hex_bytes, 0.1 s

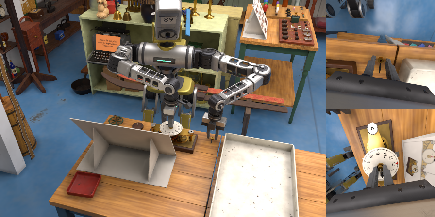R 34 935 1147, 0 100 0, -25 0 -97, 15. L 241 1032 1162, 0 100 0, 91 0 -41, 28. Base. Camera 1049, 0 59 80, 100 0 0

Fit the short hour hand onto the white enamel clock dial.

800800807800800800FFF8027FF804800800800BDE800800800
